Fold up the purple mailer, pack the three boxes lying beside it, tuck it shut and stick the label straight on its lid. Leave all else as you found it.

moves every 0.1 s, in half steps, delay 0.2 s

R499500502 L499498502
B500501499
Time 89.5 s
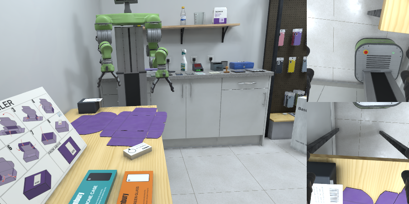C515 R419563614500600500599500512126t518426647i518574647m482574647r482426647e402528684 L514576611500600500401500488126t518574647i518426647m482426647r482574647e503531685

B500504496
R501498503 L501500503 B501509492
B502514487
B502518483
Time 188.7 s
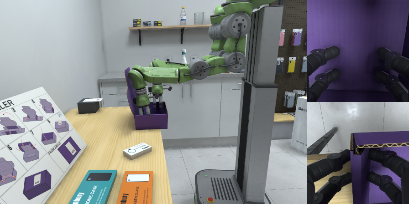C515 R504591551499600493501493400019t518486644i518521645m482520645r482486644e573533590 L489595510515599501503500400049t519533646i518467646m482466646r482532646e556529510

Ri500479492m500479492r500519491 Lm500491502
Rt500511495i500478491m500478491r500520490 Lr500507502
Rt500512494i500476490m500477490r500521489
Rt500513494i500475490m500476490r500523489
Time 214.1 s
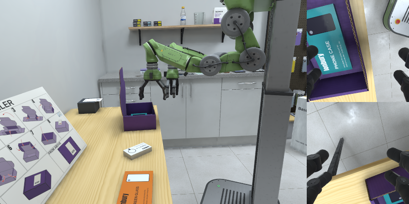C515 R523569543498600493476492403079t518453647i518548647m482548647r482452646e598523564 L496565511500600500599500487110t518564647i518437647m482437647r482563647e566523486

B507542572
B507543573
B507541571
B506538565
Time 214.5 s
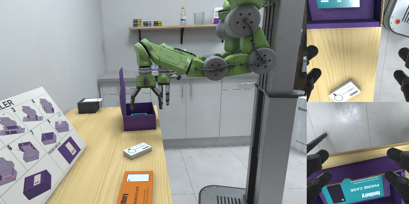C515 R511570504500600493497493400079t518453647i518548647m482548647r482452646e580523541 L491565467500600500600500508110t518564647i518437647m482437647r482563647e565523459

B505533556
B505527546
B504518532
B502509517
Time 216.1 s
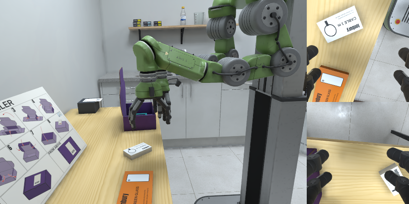C515 R508569467501600493517493402079t518453647i518548647m482548647r482452646e567523516 L494565423500600500597500524110t518564647i518437647m482437647r482563647e568523432

L466520400499528502500
L475532401499524502500
L482534408497520501500
L492522444496512502500
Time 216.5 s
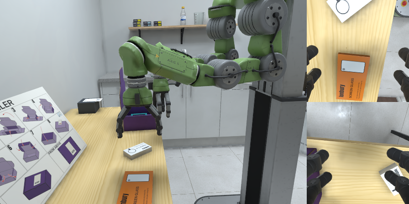C515 R507570466501600493517493402079t518453647i518548647m482548647r482452646e567523516 L486568402501600501600499503110t518564647i518437647m482437647r482563647e557525424

L501506481498504503500
hold
L502498504
L502504497
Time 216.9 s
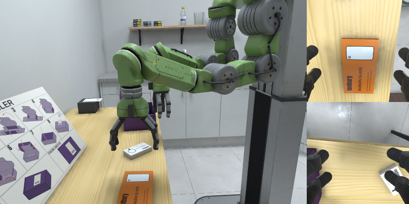C515 R508570466501600493517493402079t518453647i518548647m482548647r482452646e567523516 L485571395500600500600500497110t518564647i518437647m482437647r482563647e556527421

L503522463
L503542430
L505554421
L506560430
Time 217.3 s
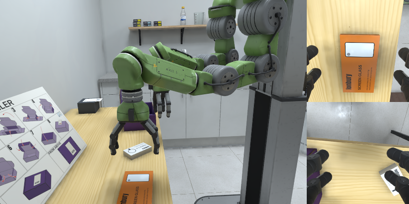C515 R508569466501600493517493402079t518453647i518548647m482548647r482452646e567523516 L485576387500600500600500497110t518564647i518437647m482437647r482563647e554529418

L505562450
L504560472
L502550489
L501538498t500497500i500501500m500501500r500498500
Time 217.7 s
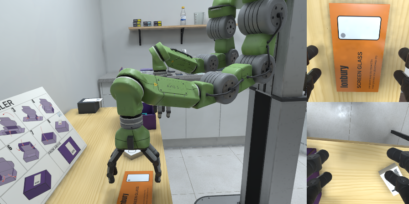C515 R508570466501600493517493402079t518453647i518548647m482548647r482452646e567523516 L486590376500600501600500497110t518564647i518437647m482437647r482563647e553534413

L501524503t500496500i500503500m500503500r500496500
L503514502
L503506502i500503501m500503501r500496501
Lt500494500i500509501m500509501r500491501
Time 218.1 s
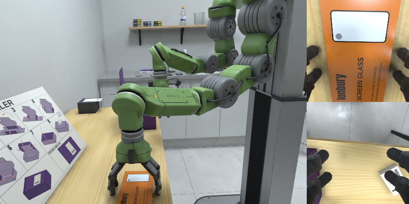C515 R507570466501600493517493402079t518453647i518548647m482548647r482452646e567523516 L486596375500600500600500497105t518560647i518439647m482439647r482560647e553536413

Lt500502500i500499500m500499500r500499500
Lt500499500i500504500m500504500r500495500
Lt500494500i500509500m500509500r500490500
Lt500490500i500514500m500514500r500486500
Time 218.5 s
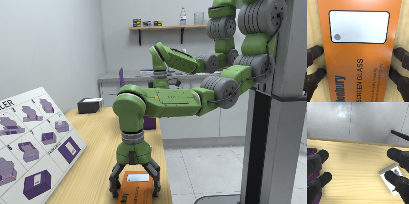C515 R508570466501600493517493402079t518453647i518548647m482548647r482452646e567523516 L486597375500600500600500497100t518559647i518443648m482443648r482556647e553537413

Lt500490500i500513500m500513500r500486500
Lt500493500i500512500m500512500r500486500
Li500512500
hold
hold
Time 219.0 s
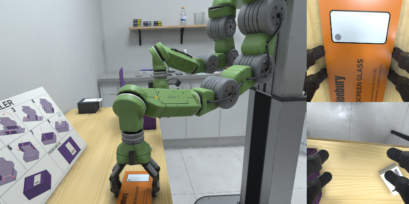C515 R508570466501600493517493402079t518453647i518548647m482548647r482452646e567523516 L486597375500600500600500497086t518552647i518449647m482449647r482551647e553537413

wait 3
L502486501
L502472501
L502452501
L502442504
L501458503
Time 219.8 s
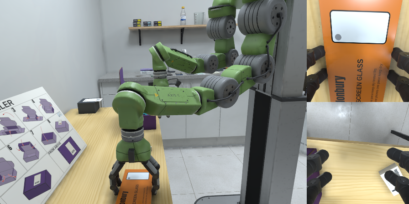C515 R507570466501600493517493402079t518453647i518548647m482548647r482452646e567523516 L486594375500600500600500497086t518552647i518449647m482449647r482551647e553536413

hold
L502496501
hold
R504498508 L503496507
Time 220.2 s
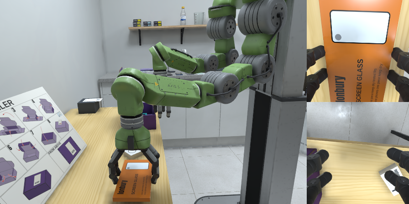C515 R508569466501600493517493402079t518453647i518548647m482548647r482452646e567523516 L486586375500600500600500497086t518552647i518449647m482449647r482551647e553532413

R517498536 L503484536500496500500
R532498564 L503470564500494500500
R538500580 L504462577500494500500
R539500582 L503464574500494500500
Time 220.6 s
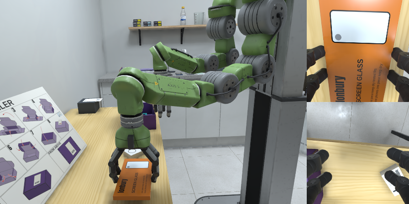C515 R509569471501600493517493402079t518453647i518548647m482548647r482452646e572524521 L485584380500600500600500499086t518552647i518449647m482449647r482551647e555532416

R538500580 L503478545
R535500574 L502494516501498498500
R522500543
R508500513
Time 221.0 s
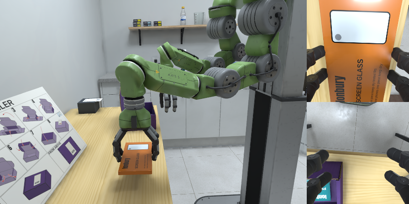C515 R517569486500600492517492402079t518453647i518548647m482548647r482452646e581528528 L486578392499600499600501502086t518552647i518449647m482449647r482551647e557530420

hold
R502500501
hold
hold
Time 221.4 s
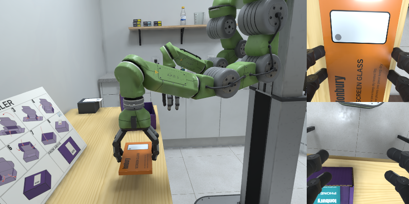C515 R519569491501600493517493402079t518453647i518548647m482548647r482452646e584528531 L486579392500600500600500503086t518552647i518449647m482449647r482551647e556530420

B500497500
B500489500
B500476500
B500464500
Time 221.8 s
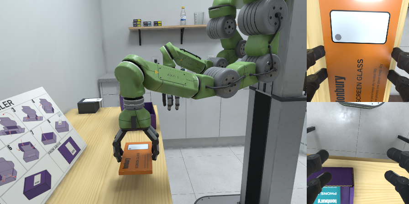C515 R519569492501600493517493402079t518453647i518548647m482548647r482452646e584528531 L486579392500600500600500503086t518552647i518449647m482449647r482551647e556530420

B500453500
B500446500
B500441500
L501498498 B500439500
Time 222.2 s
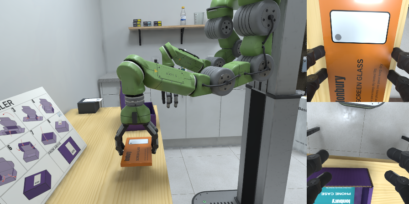C515 R519569509501600493517493402079t518453647i518548647m482548647r482452646e584529551 L485579409500600500600500503086t518552647i518449647m482449647r482551647e556530441

B500440500
B500444500
B500450500
B500458500
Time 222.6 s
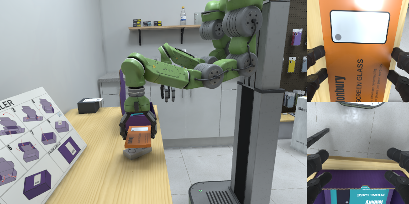C515 R518570535501600493517493402079t518453647i518548647m482548647r482452646e583528577 L484579436500600500600500503086t518552647i518449647m482449647r482551647e555530466

B500468500
B500480500
hold
hold
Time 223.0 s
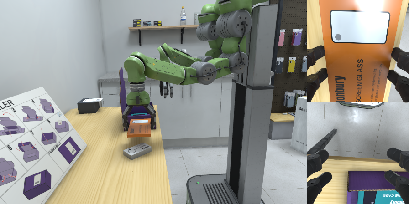C515 R518570553501600492517492402079t518453647i518548647m482548647r482452646e583528592 L484578453500600499600500503086t518552647i518449647m482449647r482551647e554530481

hold
hold
hold
hold
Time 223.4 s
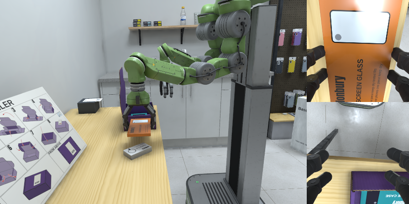C515 R517569552501600493517493402079t518453647i518548647m482548647r482452646e583528591 L484579452500600500600500503086t518552647i518449647m482449647r482551647e554530481

L520472542 B500500500
L537452575
L536452594500498500500
L526462602
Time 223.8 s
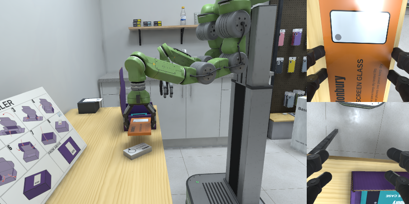C515 R517570553501600493517493402079t518453647i518548647m482548647r482452646e583528592 L485577456500600500600500503086t518552647i518449647m482449647r482551647e556529483

L513472610501498498500
L502482612501498498500
L492492613501496498500
L485500613
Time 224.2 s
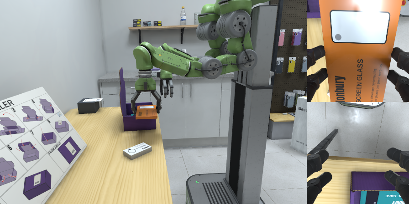C515 R518569552501600493517493402079t518453647i518548647m482548647r482452646e583528591 L491568480500600499600500504086t518552647i518449647m482449647r482551647e565524492

L480504612502498501500
L477510610502498501500
L474514608502496501500
L470516598
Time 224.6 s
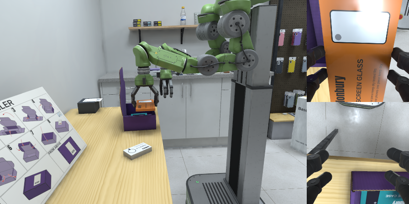C515 R517570552501600493517493402079t518453647i518548647m482548647r482452646e583528591 L487568504500600499600500506086t518552647i518449647m482449647r482551647e561522499

L481510562
hold
hold
L504498498
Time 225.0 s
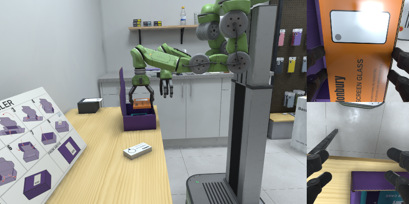C515 R517570553501600493517493402079t518453647i518548647m482548647r482452646e583528591 L482571521500600499600500508086t518552647i518449647m482449647r482551647e556521504

hold
hold
L500500500
L499500497
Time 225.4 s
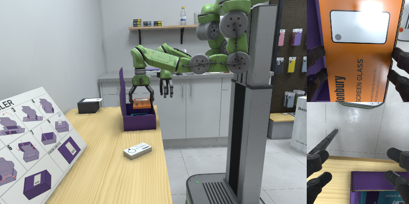C515 R518569552501600493517493402079t518453647i518548647m482548647r482452646e583528591 L482571521500600500600500508086t518552647i518449647m482449647r482551647e557521504

hold
hold
hold
L502500501
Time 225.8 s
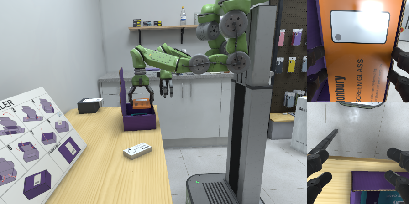C515 R517570553501600493517493402079t518453647i518548647m482548647r482452646e583528591 L482572520500600500600500508086t518552647i518449647m482449647r482551647e557522503

L499504502
L496522499
L491542499
L491552499
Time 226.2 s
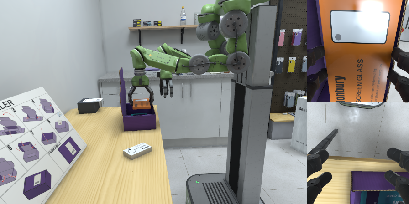C515 R518569553501600493517493402079t518453647i518548647m482548647r482452646e583528591 L481574520500600500600500508086t518552647i518449647m482449647r482551647e556522504

L491552499
L489552498
L489550498
L493538500
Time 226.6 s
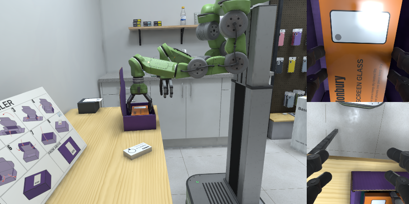C515 R517570552501600493517493402079t518453647i518548647m482548647r482452646e583528591 L479584520500600500600500508086t518552647i518449647m482449647r482551647e555526504

L497524501
L500514500
L500506500t500495500i500509500m500508500r500490500
Lt500498500i500503500m500503500r500497500
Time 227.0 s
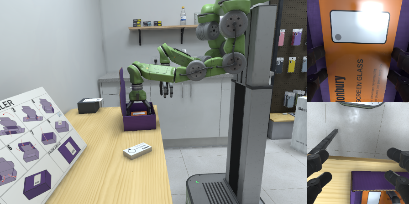C515 R517569553501600493517493402079t518453647i518548647m482548647r482452646e583528591 L477592520500600500600500508086t518552647i518449647m482449647r482551647e553530504

Lt500501500i500499500m500499500r500501500
Lt500501500i500498500m500498500r500501500
Lt500502500i500498500m500498500r500501500
Lt500502500i500498500m500498500r500502500
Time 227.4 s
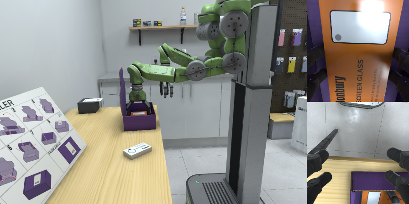C515 R518569553501600493517493402079t518453647i518548647m482548647r482452646e583528591 L477592520500600500600500508089t518553647i518448647m482448647r482553647e553530504

Lt500503500i500497500m500497500r500503500
Li500498500m500498500
Lt500502500i500498500m500498500
Li500498500m500498500r500501500
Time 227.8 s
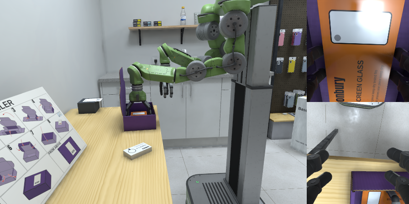C515 R518569553501600493517493402079t518453647i518548647m482548647r482452646e583528591 L477592520500600500600500508095t518557647i518445647m482445647r482556647e553530504

hold
Li500498499m500498499r500501500
L500494500
L502470501
L504442501
L509418501
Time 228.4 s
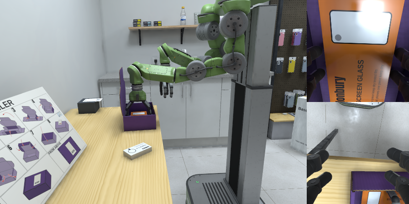C515 R517570553501600493517493402079t518453647i518548647m482548647r482452646e583528591 L477590520500600500600500508099t518557647i518443647m482443647r482557647e553529504

L518410495498502499500t500496500i500503500m500503500r500498500
L527432460498514499500t500491500i500509500m500509500r500492500
L532462420501528498500t500489500i500511500m500512500r500489500e527500470
Re498500499 L533478400501534498500t500499500i500504501m500504501r500497500e525522466
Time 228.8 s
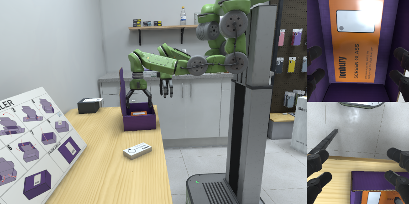C515 R518570553501600493517493402079t518453647i518548647m482548647r482452646e583528591 L479574519499600499600501506095t518555647i518444646m482444646r482556647e554523504

L531482396499536497500t500496500i500508500m500508500r500493500e521520468
L528486394498536499500t500502500i500503500m500503500r500497500e517510471
L525490394498536499500t500499500e513508470
L521492396498534499500t500498500
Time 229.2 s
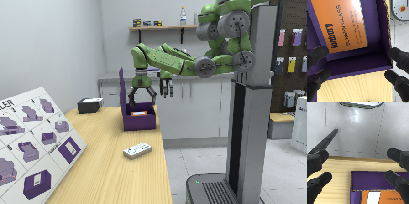C515 R518570552501600493517493402079t518453647i518548647m482548647r482452646e583529591 L486569495499600500597501478077t518548647i518455647m482455647r482546647e562526495

L518494394498536499500t500498500i500504500m500504500r500496500
L513498394498536499500t500494499i500510499m500510499r500490499
L511502394498536499500t500500499i500501500m500501500r500499500
L506504394498536499500t500499500i500496500m500496500r500503500e486496464
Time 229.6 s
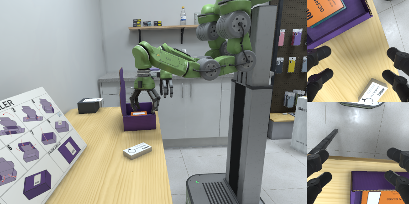C515 R518569553501600493517493402079t518453647i518548647m482548647r482452646e582529591 L490568472500600500588500453072t518546647i518458646m482459646r482542647e562527489

L503508394497534501500
L500510396499534502500
L500512403499532502500
L500508440497520501500
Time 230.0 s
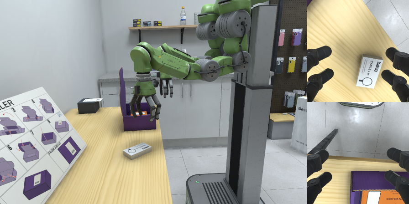C515 R518569552501600493517493402079t518453647i518548647m482548647r482452646e583529591 L490570449500600501572500431074t518545647i518455646m482455647r482545647e558528480

L501502481497508501500
L502498501
hold
hold
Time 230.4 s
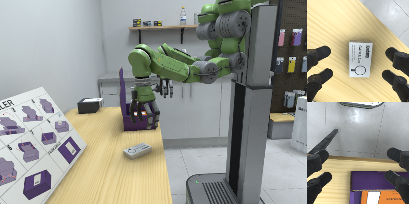C515 R517570552501600493517493402079t518453647i518548647m482548647r482452646e583529591 L490571441500600500565500424074t518545647i518455646m482455646r482545647e556528476

hold
hold
L501498503
hold
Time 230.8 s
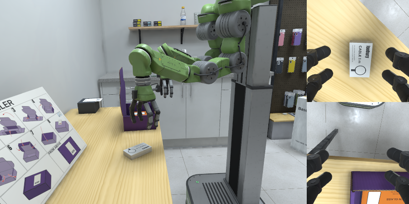C515 R518569552501600493517493402079t518453647i518548647m482548647r482452646e583529591 L490571441500600500566500425074t518545647i518455646m482455646r482545647e556529477

hold
hold
L485520483
L468544464500502500500
L463558461
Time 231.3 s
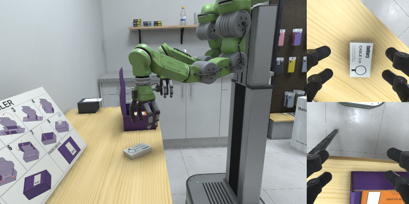C515 R518569552501600493517493402079t518453647i518548647m482548647r482452646e583529591 L489572441500600500566500425074t518545647i518455646m482455646r482545647e554529476

L469562467
L481562478
L490558486
L496550495
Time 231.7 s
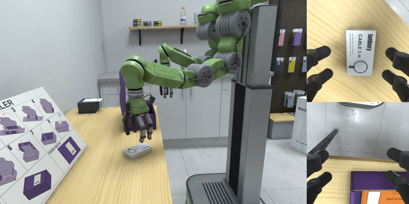C515 R517570552501600493517493402079t518453647i518548647m482548647r482452646e583529591 L483583434501600500565500424074t518545647i518455646m482455646r482545647e549531472

L500538500t500497500i500503500m500503500r500497500
L502526501i500504500m500504500r500496500
L502514501t500493500i500510500m500510500r500490500
L502506501t500499500i500501500m500501500r500499500
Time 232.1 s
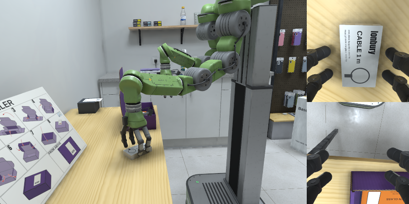C515 R518569552501600493517493402079t518453647i518548647m482548647r482452646e583529591 L481595432500600500565500424072t518544647i518456646m482456646r482544647e548535471

Li500499500m500499500r500501500
Lt500501500i500497500m500497500r500503500
Lt500497500i500503500m500503500r500497500
Lt500491500i500510500m500510500r500490500
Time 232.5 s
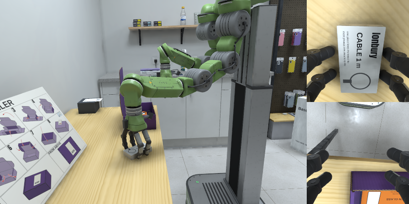C515 R517570552501600493517493402079t518453647i518548647m482548647r482452646e583529591 L481597432500600500565500424066t518541647i518459646m482459647r482541647e548536471

Lt500499500i500502500m500502500r500498500
Lt500495499i500508499m500508499r500492499
Lt500496500i500503500m500503500r500496500
Li500505500m500505500r500495500
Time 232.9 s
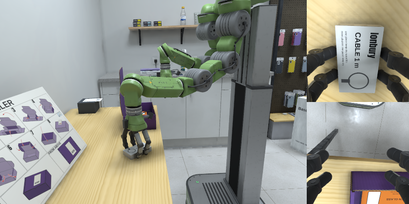C515 R518570552501600493517493402079t518453647i518548647m482548647r482452646e583529591 L481596432500600500565500424056t518537647i518464646m482465646r482535647e548536471

Lt500499500i500502500m500502500r500498500
Lt500496499i500508499m500508499r500493499
Lt500492498i500513497m500513497r500487497
Lt500491498i500514497m500515497r500485497
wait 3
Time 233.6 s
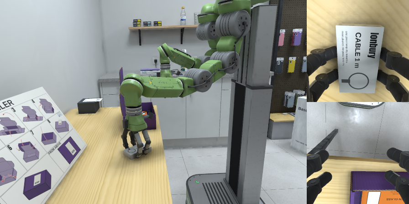C515 R518569552501600493517493402079t518453647i518548647m482548647r482452646e583529591 L481597432500600500565500424049t518533646i518468646m482467646r482533646e548536471

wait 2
L503486502
L503472502
L501452503
L501442503
L503458502
